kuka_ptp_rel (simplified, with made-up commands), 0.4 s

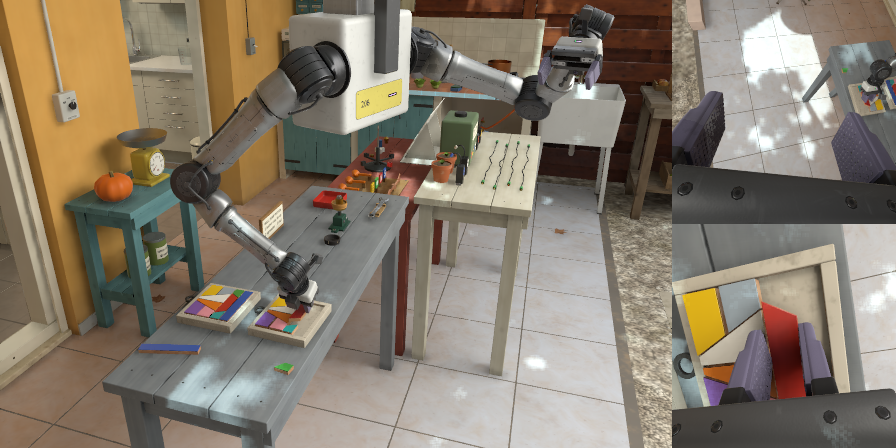R joints -46 28 -13 104 47 -59 78, 7 -236 924, -21 46 -86, 96 28 -9, 26. L joints 62 31 -31 103 -80 88 -27, 517 105 1542, 1 -82 -57, -100 0 -1, 94. Torso joints 690. Base. Camera 946 -1262 1801, -57 71 -42, 78 62 -1

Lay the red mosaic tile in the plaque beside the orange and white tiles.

R: PTP_REL {A1 1.85, A2 -0.56, A3 -0.59, A4 -3.20, A5 0.77, A6 -0.25, A7 -0.73}
R: GRIP(0.4)
L: PTP_REL {A1 0.03, A2 0.00, A3 0.00, A4 -0.05, A5 0.00, A6 0.02, A7 -0.03}
